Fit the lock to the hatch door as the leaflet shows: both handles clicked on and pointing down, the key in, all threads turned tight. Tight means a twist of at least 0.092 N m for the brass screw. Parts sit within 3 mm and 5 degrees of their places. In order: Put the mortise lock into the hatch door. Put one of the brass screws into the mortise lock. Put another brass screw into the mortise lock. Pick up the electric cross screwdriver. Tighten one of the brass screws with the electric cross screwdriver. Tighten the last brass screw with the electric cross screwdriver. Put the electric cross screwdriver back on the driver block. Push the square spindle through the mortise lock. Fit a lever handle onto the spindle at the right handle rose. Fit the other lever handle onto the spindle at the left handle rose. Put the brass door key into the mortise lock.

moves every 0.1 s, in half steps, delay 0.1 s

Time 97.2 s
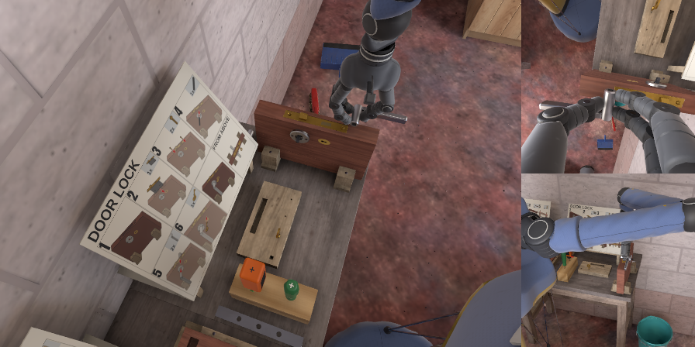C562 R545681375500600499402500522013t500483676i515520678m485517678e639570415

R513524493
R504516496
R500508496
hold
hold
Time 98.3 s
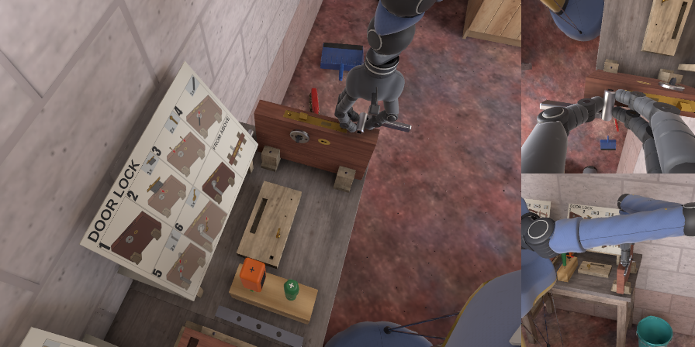C562 R547688374501600500403501523014t500482676i515520678m485517678e641573416

R499502494t500511496i500492498m500491497
hold
Rt500510496
hold
R500496496m500492497
Rt500509497i500494498m500493498
Rt500506498i500496499m500495498
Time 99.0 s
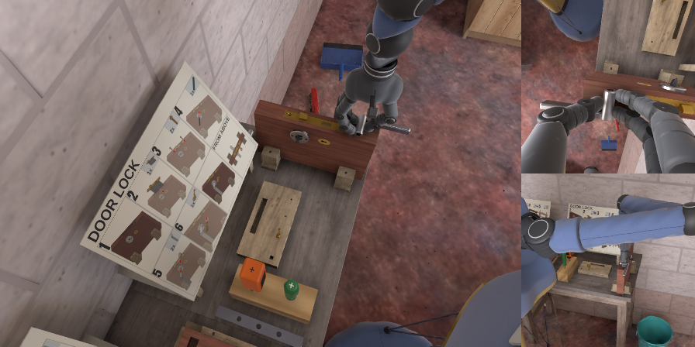C562 R547689374501600500403501523014t500482677i515520678m485517678e639574416

Rt500505499i500497499m500496499
Rt500504498i500498499
Rt500504498m500497499
Rt500503499i500499500m500498499
hold
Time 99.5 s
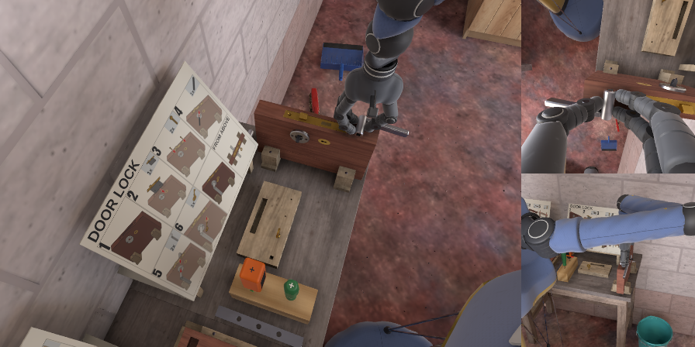C562 R547688374501600500403501523015t500481677i515520678m485517678e640574416

Rm500499500
Rt500503499
hold
Ri500499500
Rm500499500
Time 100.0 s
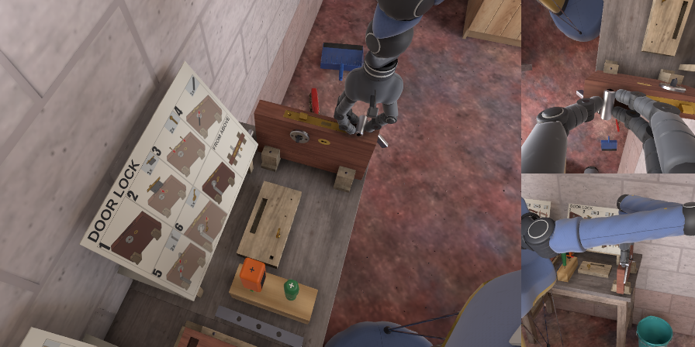C562 R547688374501600500403501523016t500480677i515520678m485517678e639574416

Rt500502499
hold
hold
hold
hold
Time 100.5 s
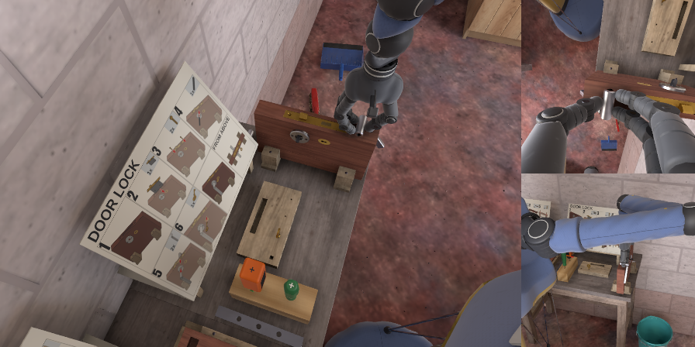C562 R547688374501600500403501523016t500480677i515520678m485517678e639574416

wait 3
Rt500501500i500500499
Rt500500501i500499500m500499500
Rt500498500i500502500m500502500
Rt500497499i500503500m500503500
Rt500497499i500504500m500505500
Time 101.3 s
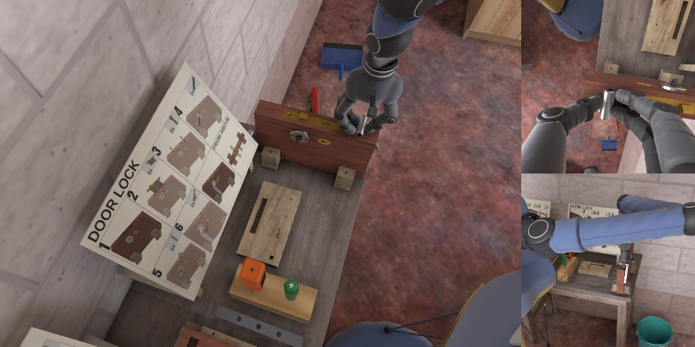C562 R547688374501600500403501523019t500478678i515521678m485518678e639574416

R500498496i500502500
Rm500502500
Rt500499500i500499500m500501500
hold
hold
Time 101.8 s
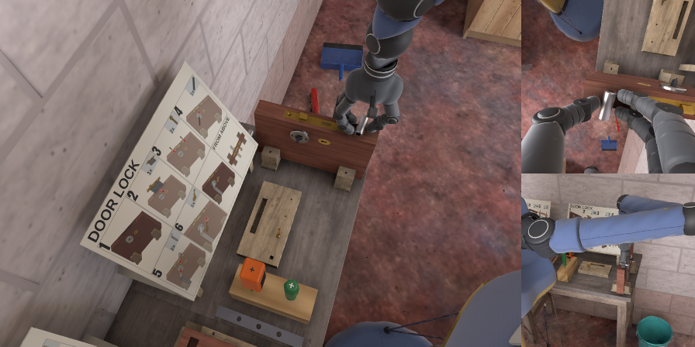C562 R547689373501600500403501523024t500476677i515524678m485522678e639574416

R500496498t500501500
R502496500500504500500
R502498504500508500500
R503498506502510500500
R503496506502510500500
R504496504500510500500
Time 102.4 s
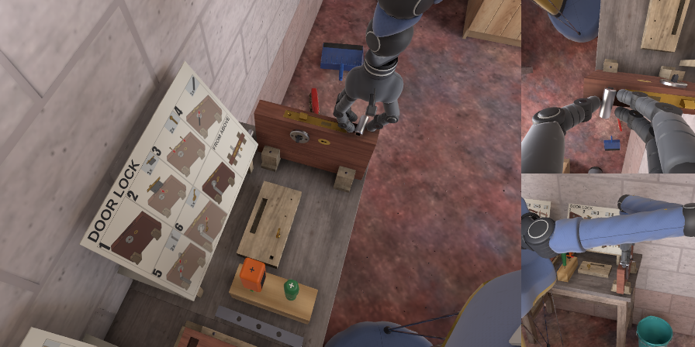C562 R548689375501600500404501529024t500476677i515523678m485522678e641574416

hold
hold
Rt500505500i500496500m500496500
Rt500506500i500495500m500495500
Rt500506500i500495500m500495500
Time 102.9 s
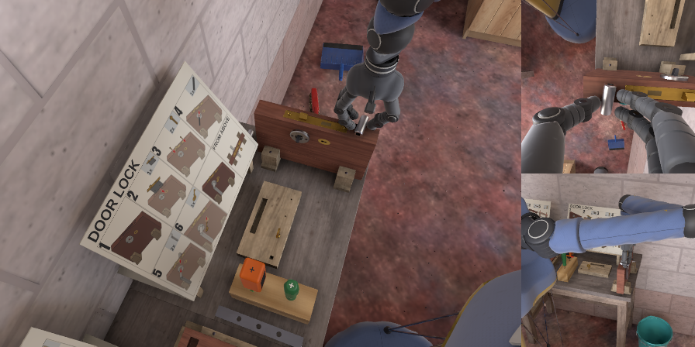C562 R548688376501600500405501532022t500477677i515522678m485522678e642575416

Rt500500499i500499500m500495500
Rt500499499m500495500
Rt500513495i500491497m500492497
Rt500525489i500482493m500486493
Rt500533484i500476490m500479490
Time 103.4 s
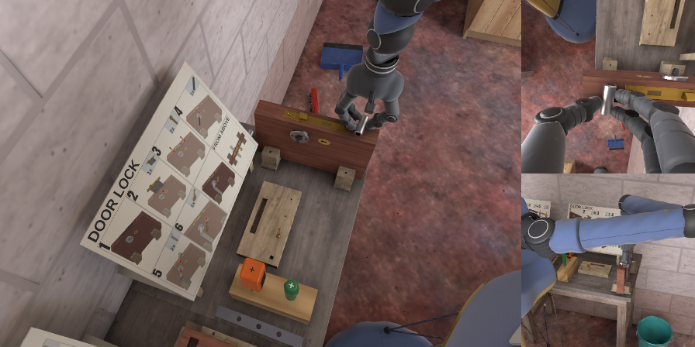C562 R548688376501600500405501532015t500480677i515519678m485516678e642575416

Rm500478490
Rt500529485i500476489m500477489
hold
hold
R500494500
R502490504
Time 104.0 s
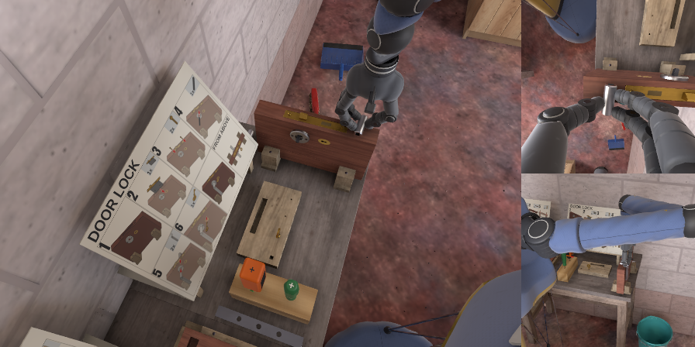C562 R548688376501600500405501532012t500483676i515519678m485516678e642575416

R504486515
R505486527
R493494539500500498500e508498497
R476502550
R454512553498500496500
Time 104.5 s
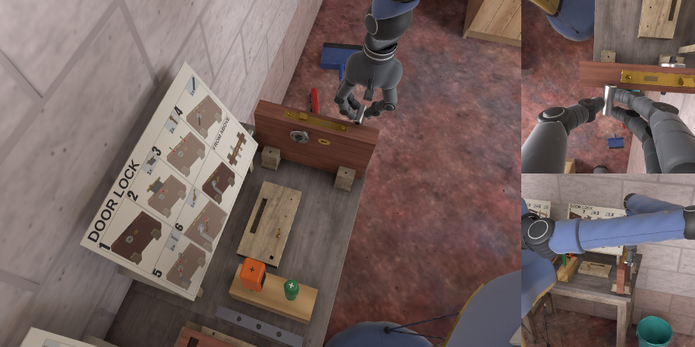C562 R547687384502600499405502532012t500483676i515519678m485516678e644575415

R438520549499498492500
R428524550499498492500e412490512
R426524548499498494500e412492508
R433526542498500496500e423504507
R444530534500500496500e429512506
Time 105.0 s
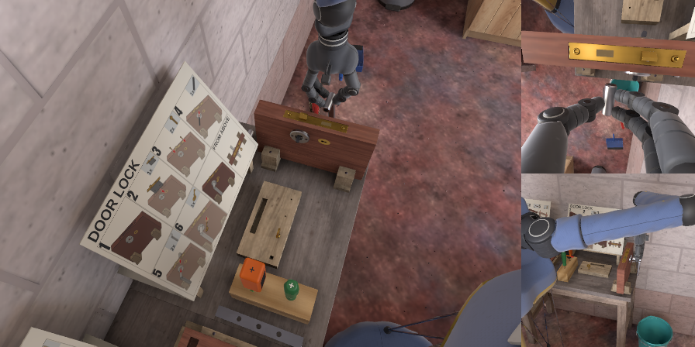C562 R528695399509599496405510531012t500483676i515519678m485516678e620572418

R461530524500498498500e445508502
R477526511e470514502
R488518501502500500500e484512502
R496510496
R500504496
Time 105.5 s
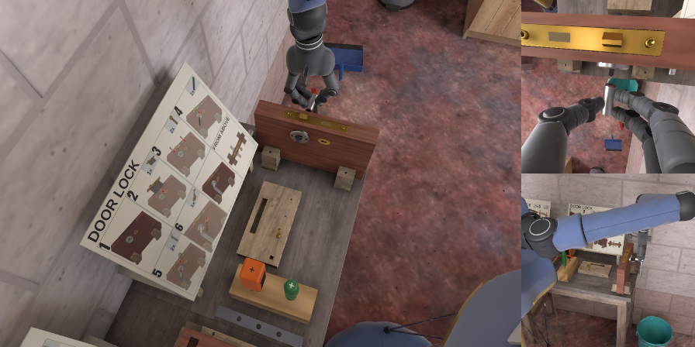C562 R522702403511599496405512530012t500483676i515519678m485516678e610574418

R500498496
hold
hold
R500496496500500502500
R500496496502500504500
R500496496504498504500
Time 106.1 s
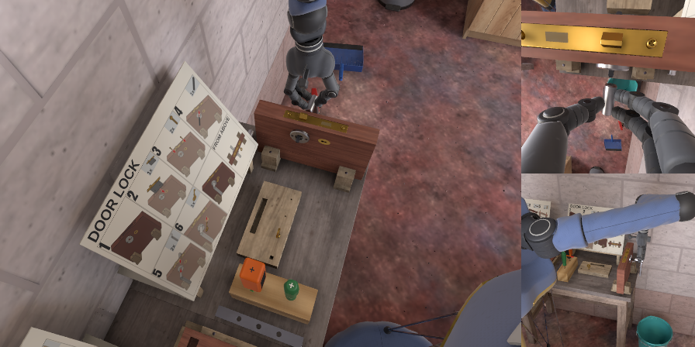C562 R521702403511599496405511530012t500483676i515519678m485516678e611574418

R501496492503496508500
R501496490505496513500
R503496490506496515500
R501496488506496515500
R499496488505498511500t500528486m500476489
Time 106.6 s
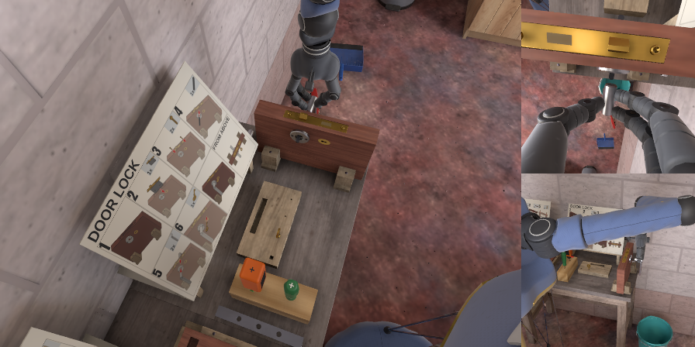C562 R521702402500600501404500527012t500483676i515519678m485516678e621577419

R497496488503498506500
R495498487
R495498487
R495496487
R497494488
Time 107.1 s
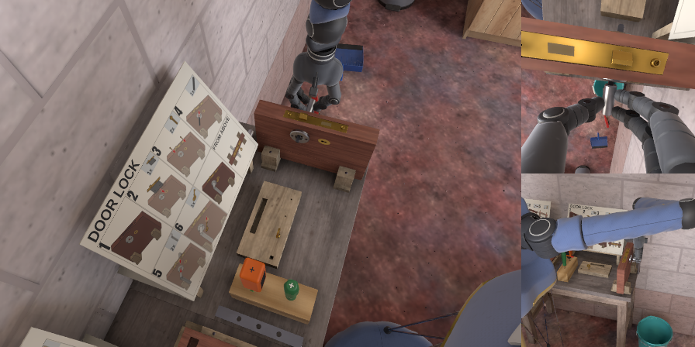C562 R520702399496600503404495526012t500483676i515519678m485516678e621577419

R497496488
R497496490
R497496492
hold
hold
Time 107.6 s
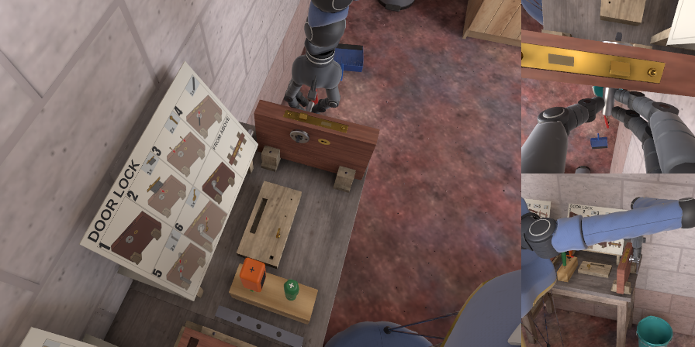C562 R520702397496600503404496526012t500483676i515519678m485516678e620577419

hold
R498496496
R499496494
R499496490
R497496488
R495496487
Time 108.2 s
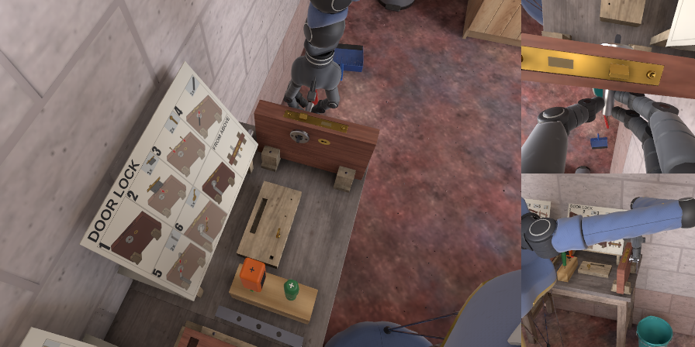C562 R519702396496600503404495526012t500483676i515519678m485516678e619577419

R496496485
R496496485
R496496485
hold
hold
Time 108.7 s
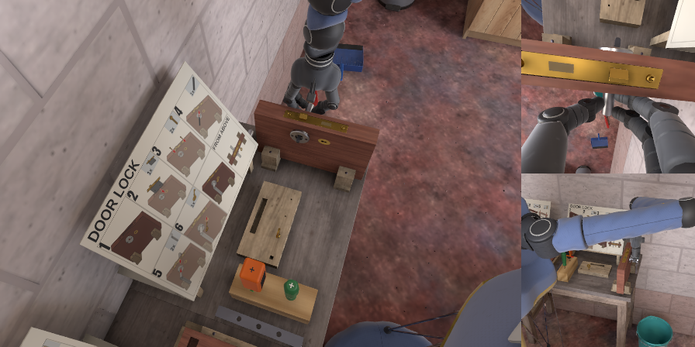C562 R519702396496600503404496527012t500483676i515518678m485516678e619577419

hold
R497496490e502500500
R497496492t500529485i500477490m500478490e504498500
R499496494
R500496498
R500496500
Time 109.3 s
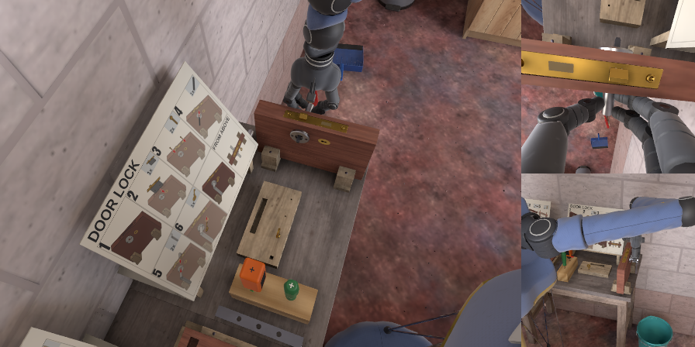C562 R519702396496600503404496526012t500483676i515518678m485516678e619576419

R500496502
R500496502
hold
hold
R500496500
Rt500523489i500482493m500483493
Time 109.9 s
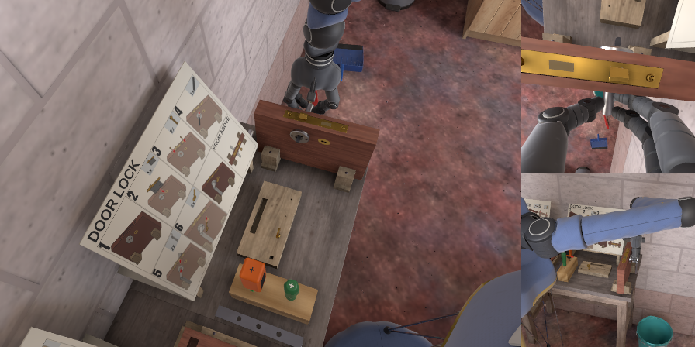C562 R519702396496600502404496526012t500483676i515519678m485516678e619577419

R500496498t500508497i500494498m500494498
Rt500499500i500501500m500501500
R500498500t500498500i500502500m500502500
Rt500497500i500503500m500503500
R500498498t500497500i500504500m500504500
Rt500494500i500504500m500505500
Ri500502500
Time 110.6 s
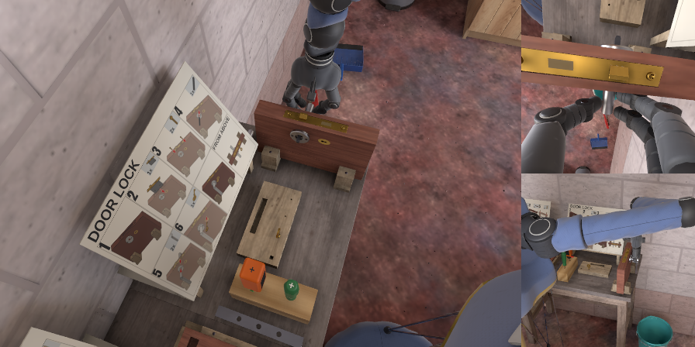C562 R519702396496600502404495526021t500478677i515523678m485521678e619577419

Rt500497500
hold
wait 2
R500490498
R500482498
R500466500
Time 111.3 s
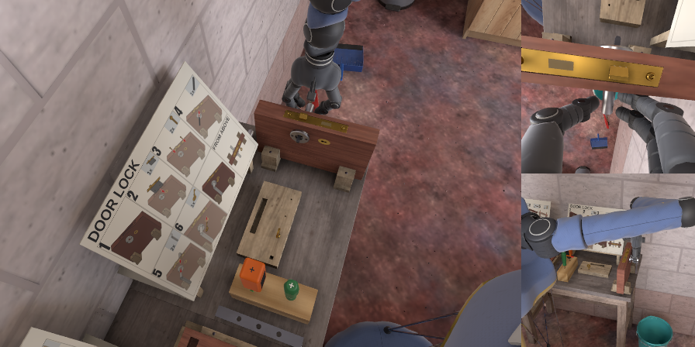C562 R519702396496600503404495526027t500474677i515524678m485524678e619576419

R500454502498500500500t500501500m500499500
R491452509492496503500t500504499i500497499m500496499e523490497
R478464518483492506500t500501500i500499500m500499500e522498499
R461492528473486509500t500505499i500496499m500496499e508518503
R441520535464482512500t500499500i500500501m500501500e487532507
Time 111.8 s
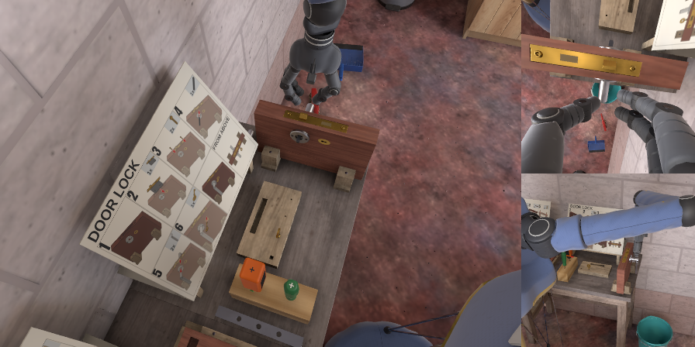C562 R517692399494600496403495524023t500477676i515523678m485522678e624574418

R431540540458478517500e473544509
R425548540457478521500
R425552541457480523500
R425554540457480525500
R430556532463482524500
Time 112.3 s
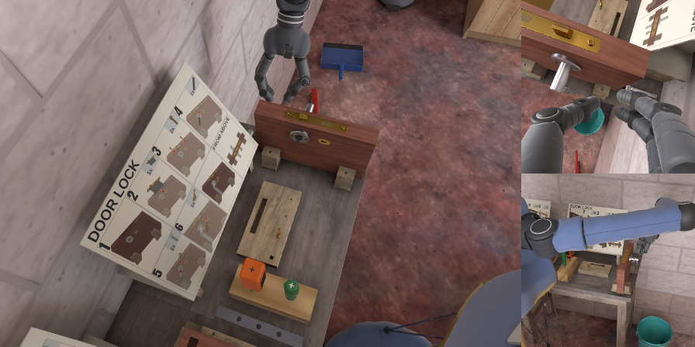C562 R496704410483587453401484507024t500476676i515523679m485522678e608588420

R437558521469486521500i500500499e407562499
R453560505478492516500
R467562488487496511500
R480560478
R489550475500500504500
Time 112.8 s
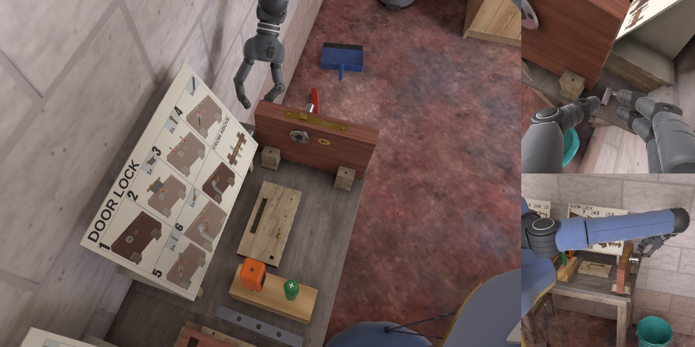C562 R482720412478571433404472501024t500476676i515523678m485523678e591603419

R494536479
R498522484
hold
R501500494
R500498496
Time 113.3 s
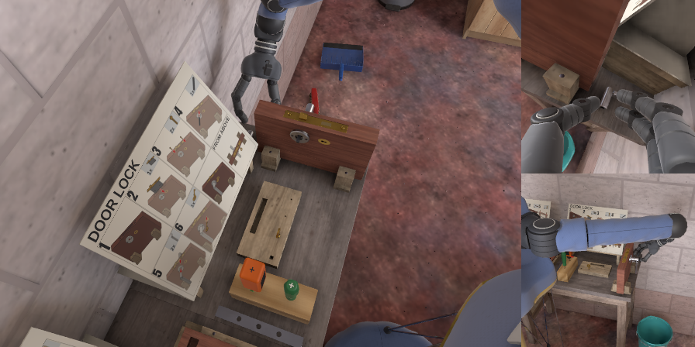C562 R481727409477571433404471501024t500476676i515523678m485523678e591607419

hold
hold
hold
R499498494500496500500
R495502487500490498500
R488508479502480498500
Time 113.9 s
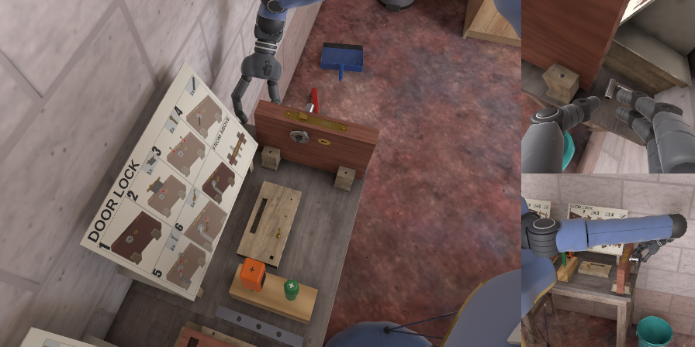C562 R481727408478571433404471501024t500476676i515523678m485523678e590607419

R483512470502472500500
R482516466502470500500
R484518466502472498500
R491520471502480498500
R495522477502488498500
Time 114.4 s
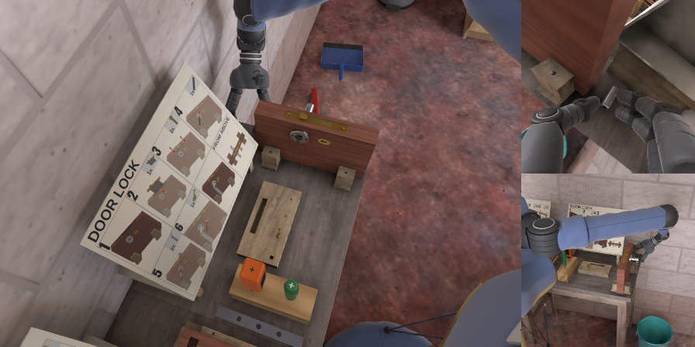C562 R477732401496572430407471477024t500476676i515523678m485523678e567604413

R500522482
R500516486500498500500
R501510490e484508496
R499504494
R500500496
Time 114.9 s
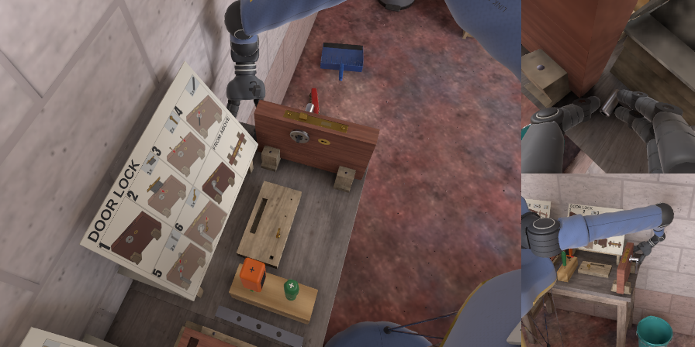C562 R477738397499572430408472473024t500476676i515523678m485523678e564606412

hold
Rt500503500i500497500m500496500
Ri500496500
R500498496t500503500m500496500
Rt500503501i500496500m500495500
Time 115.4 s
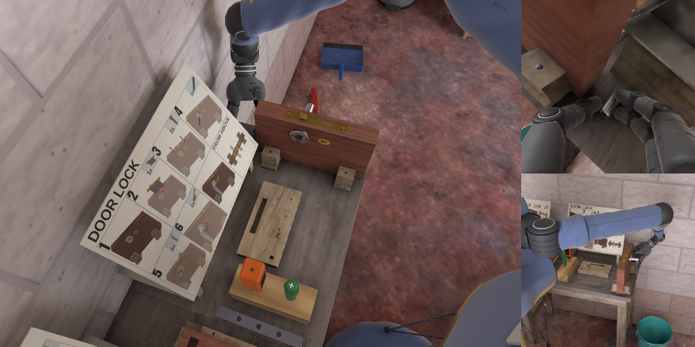C562 R477738397499572430408472473018t500479676i515520678m485519678e564606412

Rt500503501i500496500m500501500
Rt500504500i500496500m500501500
Rt500499500i500496500
Ri500496500
Ri500496500
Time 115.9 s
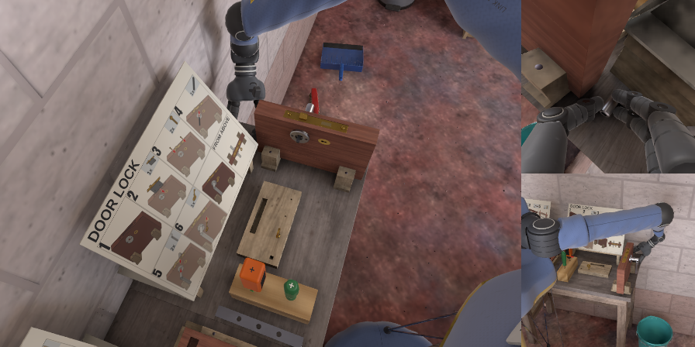C562 R477738397499572430408472473014t500481677i515514678m485520678e564606412

Ri500496500
Ri500496500
Ri500496500
Rt500501500i500501500m500499500
Rt500504499i500499499m500496499
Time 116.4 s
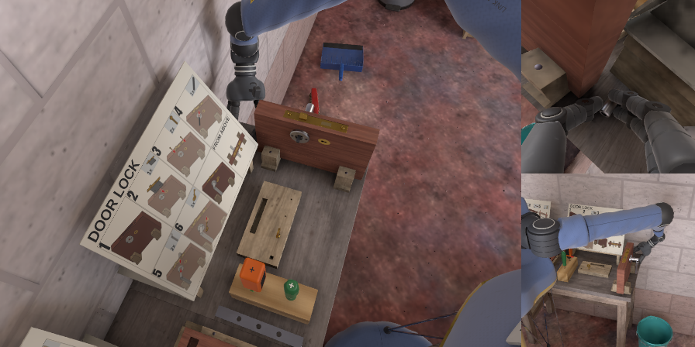C562 R477738397499572430408472473010t500482676i515509677m485519678e564606412

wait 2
R500498500i500499500
R501498506i500499500
R503496512t500503499
R504496521502502500500i500499500m500496499
R505496527
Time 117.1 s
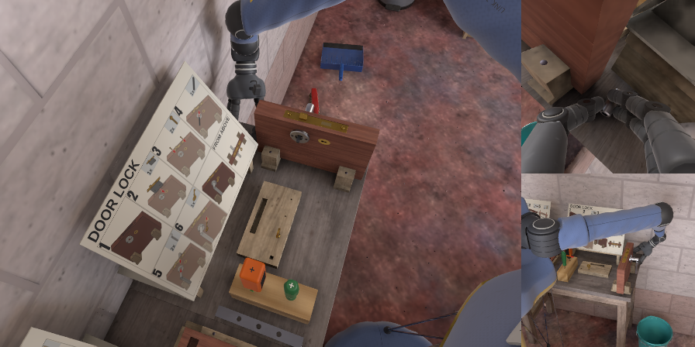C562 R477738400498572430408472473008t500483676i515508677m485519678e563606412

R507496529500502500500i500499500
R504496531500502500500t500503499m500496499
R506498531500502500500i500499500m500496499
R505498529500502500500t500503499i500498499m500495498
R503498523500502500500
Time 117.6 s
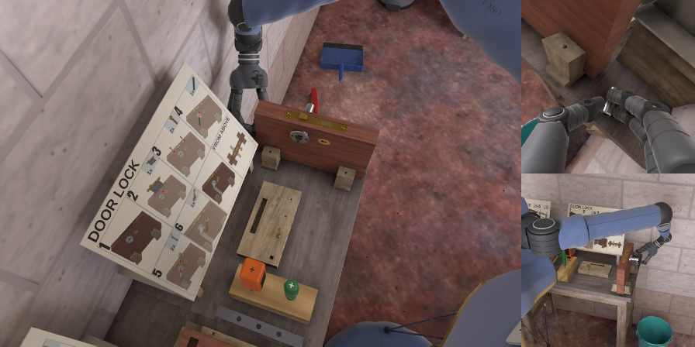C562 R478738409497572430407472475006t500484676i515507677m485518678e562607411

R502496514i500499500
R503496506t500501499m500497499
R502496502t500501500m500499500
Rt500499500i500501500m500501500
Rt500498500i500503500m500502500
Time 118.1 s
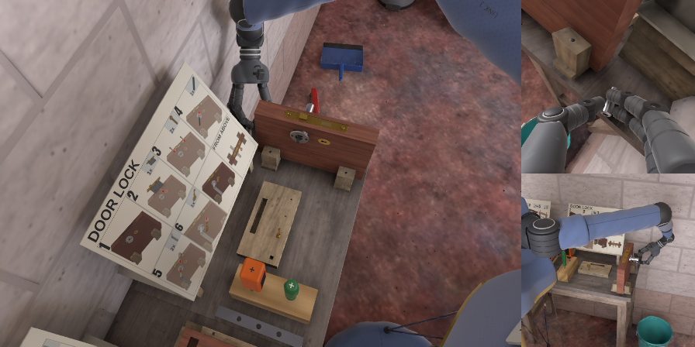C562 R479738412496572430407472476006t500483676i515506677m485519678e561607411

R500498496t500496500i500504500m500504500
Rt500495500i500505500m500505500
Ri500513501m500503500
Rt500498501i500516502m500499500
Rt500498501i500511501m500499500
Ri500504501m500499500
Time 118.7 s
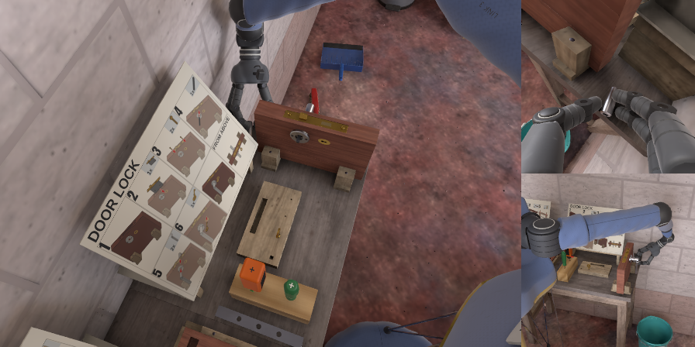C562 R479738412497572430407472476020t500479676i515520678m485522678e561607410

Rt500498501
Rt500497501i500499500
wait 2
R502492498t500497501
R502482500
R500470502502498502500
R498462502505492507500t500498500i500502500m500502500e492490499
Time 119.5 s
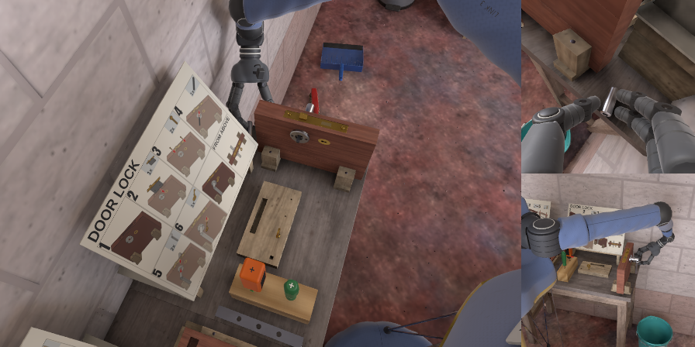C562 R479737412497572430407472476023t500476677i515522678m485522678e561606411

R498462500509480513500e487490494
R495466495510468519500e479486489
R491474487513458526500e479486491
R490478483516450532500e488492499
R490478483518448534500e500490500
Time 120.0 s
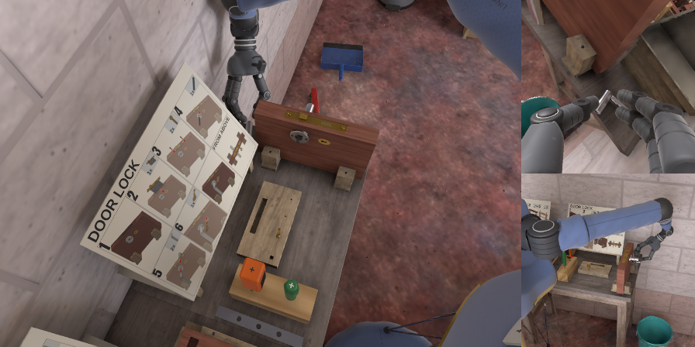C562 R477728412500578437424459449027t500474677i515524678m485524678e562599411

R494484481518448532500e506490503
R492478483518448532500e509478505
R490480483518448534500
R495484487516448532500e519484508
R501486494517448530500e516486504
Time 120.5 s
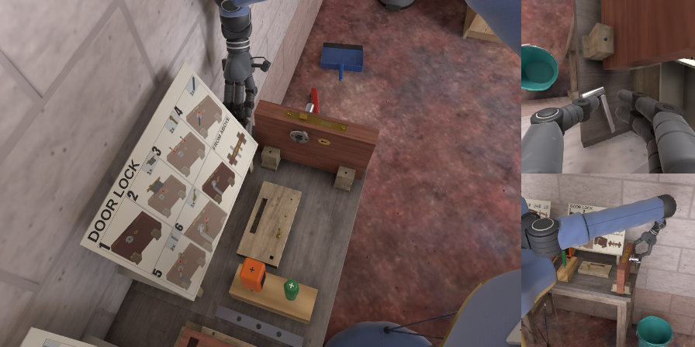C562 R475724409501588452474454415027t500474677i515524678m485524678e568593413

R508494503517446526500e512492503
R514498514517444524500e515494506
R524504521518444522500e519500506
R527506525518444520500e519500506
R527508523518442518500e519504506
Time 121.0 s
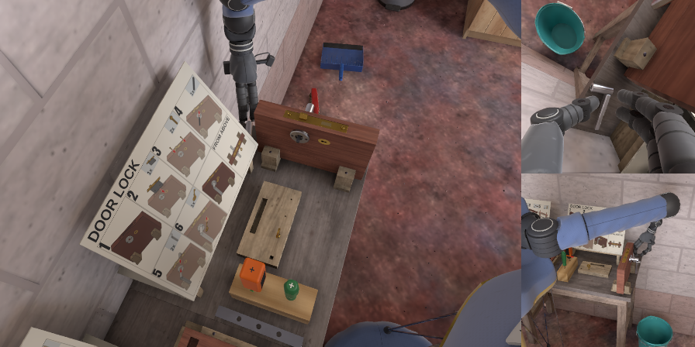C562 R478724412500594465526466409027t500474677i515524678m485524678e573590415

R524506517518442516500e514508504
R513506506516440514500e502500500
R503502494517440510500e494506499
R492500483517440508500
R487502472517438506500e477494493
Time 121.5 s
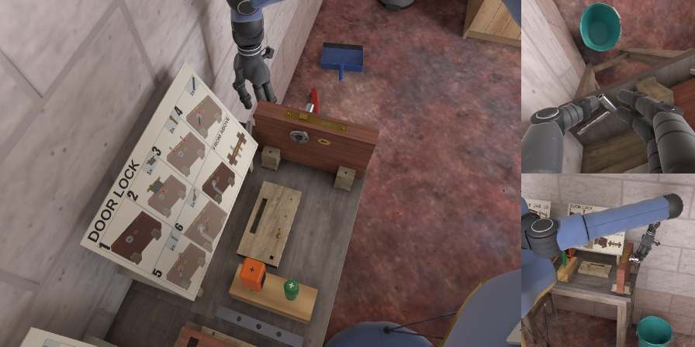C562 R482726416501598482578488439027t500474677i515524678m485524678e577589415

R486502468517438506500e477504493
R485502472517442506500e484508496
R491506477515452506500
R492510481512462503500
R496512485508476501500
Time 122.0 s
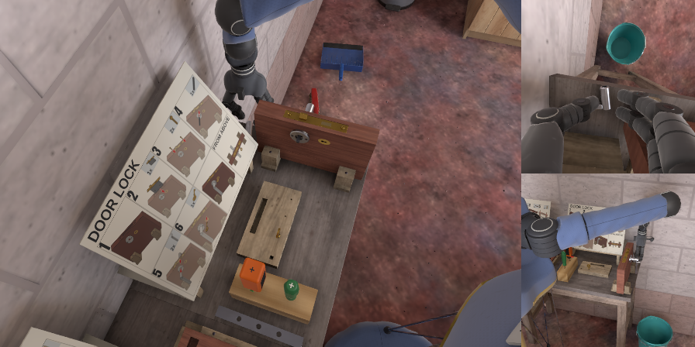C562 R479729410501600498599499486027t500474677i515524678m485524678e572588414

R495508491504488500500
R498502496
hold
hold
hold
